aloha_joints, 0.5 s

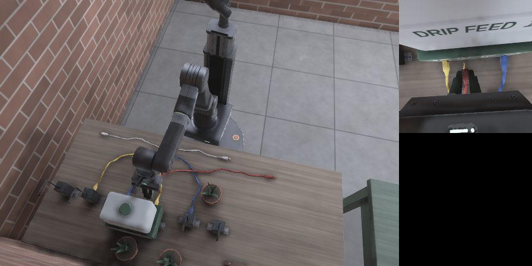R joints -3 29 62 2 69 -5, 662 -30 907, 34 5 -94, 14 -99 0, 13. Torso joints 200. Base. Camera 860 277 1981, -45 -18 -88, -36 93 0
[-0.047, 0.508, 1.089, 0.035, 1.200, -0.095, 0.12, 0.200, 0.000, 0.000, 0.000]

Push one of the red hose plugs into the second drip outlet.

[-0.046, 0.525, 1.067, 0.035, 1.206, -0.097, 0.00, 0.200, 0.000, 0.000, 0.000]
